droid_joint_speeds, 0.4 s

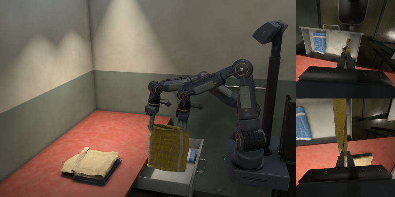R joints -24 63 23 43 -37 83 41, 596 80 1095, 10 7 -99, -1 100 7, 8. L joints -71 35 -67 105 25 63 -4, 405 83 1096, 0 -18 -98, -1 98 -18, 7. Torso joints 582. Base. Camera 165 1553 1768, 28 -91 -32, -96 -29 -2

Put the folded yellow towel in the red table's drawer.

[-0.03, 0.19, -0.07, 0.07, -0.04, -0.23, 0.10, 0.95, 0.31, 0.12, 0.16, 0.22, 0.17, -0.35, -0.33, 0.96, 0.000, 0.000, 0.000, 0.000]
